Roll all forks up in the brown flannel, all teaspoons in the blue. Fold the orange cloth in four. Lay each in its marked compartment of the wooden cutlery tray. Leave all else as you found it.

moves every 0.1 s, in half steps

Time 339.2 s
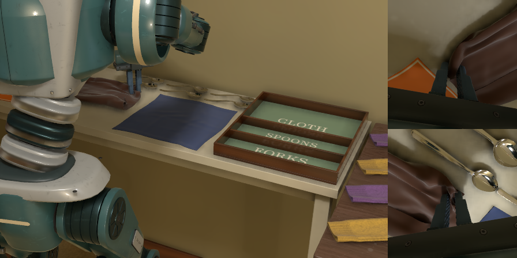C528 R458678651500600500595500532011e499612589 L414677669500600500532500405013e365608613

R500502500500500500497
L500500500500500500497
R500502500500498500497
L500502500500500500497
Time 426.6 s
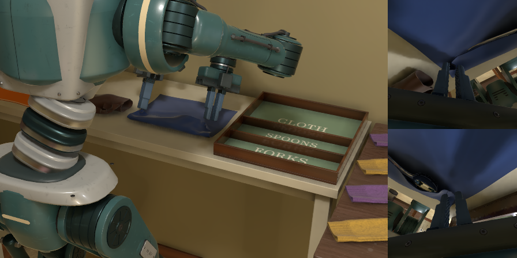C528 R512672597478587455588537528011e548610551 L467673615478587455532463413012e408618614

R510474513500500500507 L504472517501500498506e505466519
R512478518503500497500 L509478521503500497500
R513484521506500496510 L511484526506500496510
R516490524514502493500 L514488529513498495500
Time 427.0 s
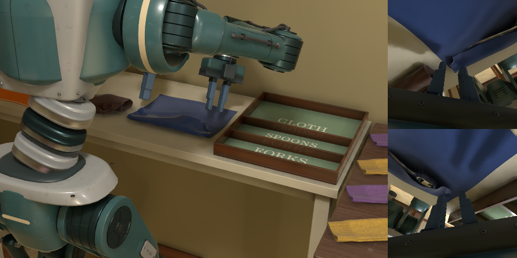C528 R515667600479588457589535529023e548608552 L468668620479588457531465412023e409612617

R518492529520504489505 L516490535521496491505
R518492529522504488500e514482493 L517492537523496490500
R518496531522502488503 L518494540524498488500
R520500530522502488500 L519498538523498490500
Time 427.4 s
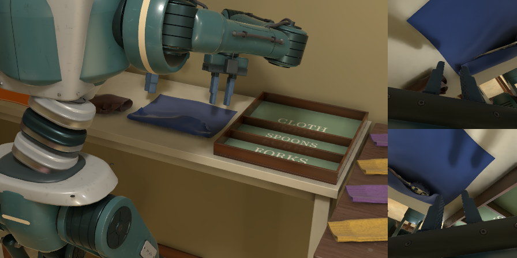C528 R519666607486595472592522531031e550605551 L472666628487595472532478408028e408610619

R520502530522502489500 L517502537522498489504
R519508532522502489500 L519506538522498489500
R521512532522502489503 L518512540522498489500
R520516530519502491500 L519514538520498489500
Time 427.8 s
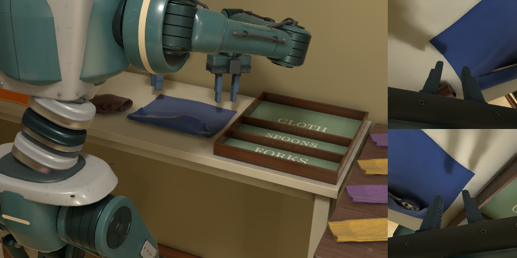C528 R524667614494599489594509532034e551604549 L476667637494599488532491406032e407609619

R518516529519500491500 L516514535519498491503
R512512522514500493500 L513510527514500493500
R509508515510500496500 L508508516509500495500
L505504509
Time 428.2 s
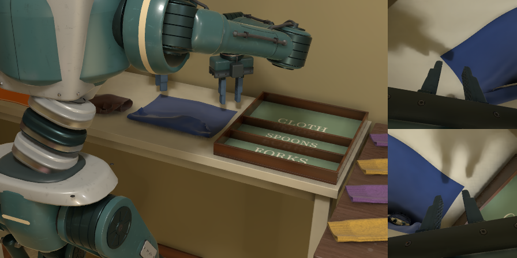C528 R526669618499600498595501532034e552605549 L479669642500600498532498405035e407609619

R502502501501500498503
R500500500
hold
hold
hold
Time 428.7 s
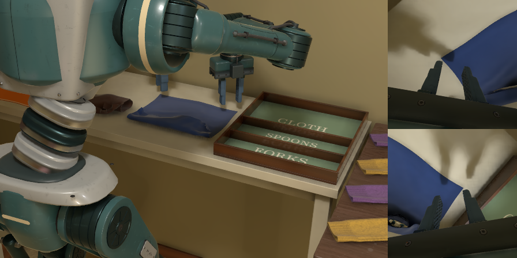C528 R527670619500600500595500532037e552605549 L479670643500600499532499405035e408609619

R500508500 L500508500
R501516498 L502518501500502500500e505500498
R501524498 L504524502
R501524498 L501524503502502501500
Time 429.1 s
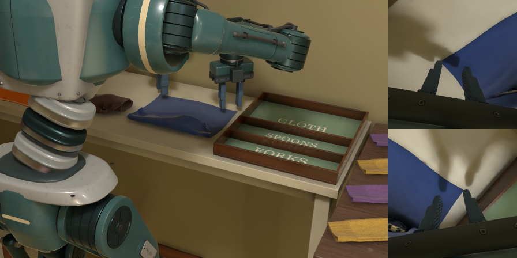C528 R527674619500600500595500532037e551606549 L479674643500600500531499405035e409609619

R501520498 L500520500
R501514498 L501514498
R500512500 L501512498
R500510500 L500510500
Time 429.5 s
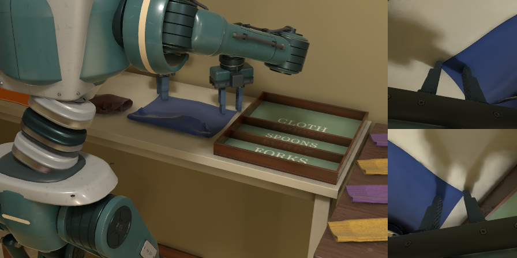C528 R527677619500600500595500532037e550608549 L479677643500600500531500405035e409611618

R500508500 L499508502
R500506500
L500502500
R500502500500500500497
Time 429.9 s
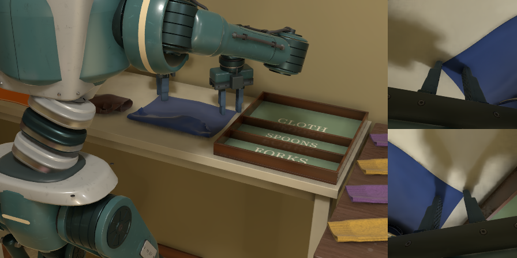C528 R527678619500600500595500532037e550608549 L479677643500600500531500405035e409611618

hold
hold
hold
hold
R498502499500500500497 L501502498500500500497
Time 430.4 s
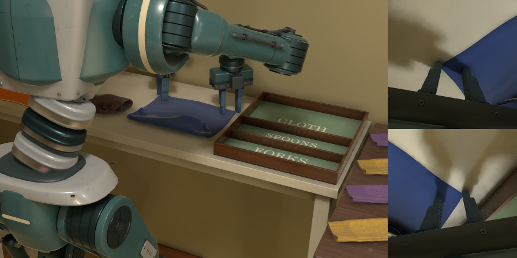C528 R527678619500600500595500532031e550608549 L479677643500600500531500405034e409611618

R494502498 L502502494
R493502497500500500497 L503502493498500499497
R493502497 L503502493
R494502498500500500497 L501502492500500500497
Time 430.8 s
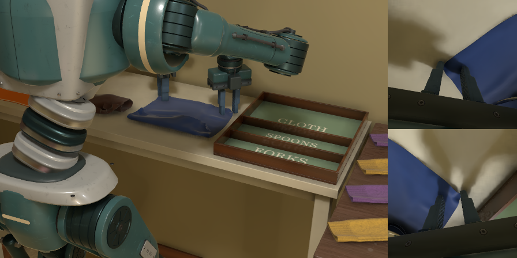C528 R525678618500600500595500532025e550609548 L480677642500600500531500405027e409612617

R494502500 L501502492
R492502499500500500497 L503502493500500500497
R491502496 L503502493
R493502497500500500497 L503502493500500500497
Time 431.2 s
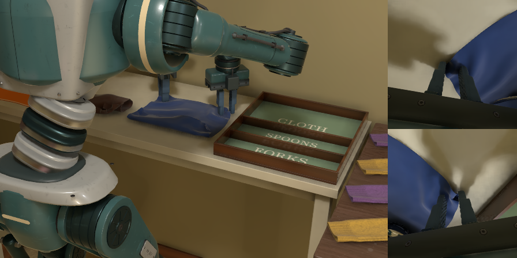C528 R524678617500600500595500532019e550609548 L480677640500600500531500405021e409612617

R494502498 L500502494
R496502500500500500497 L502502496499500502497
hold
R500502500500500500497 L500502500498500499497
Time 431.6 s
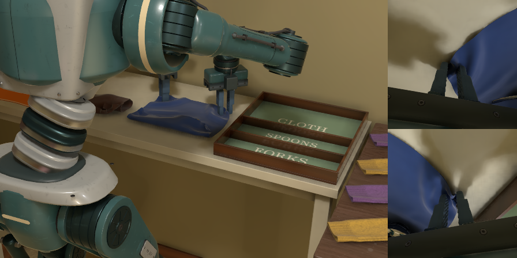C528 R523678617500600500595500532013e550609548 L481677640500600500531500405015e410612617

hold
R502502501500500500497 L500502500500500500497
hold
R502502501500500500497 L500502500500500500497
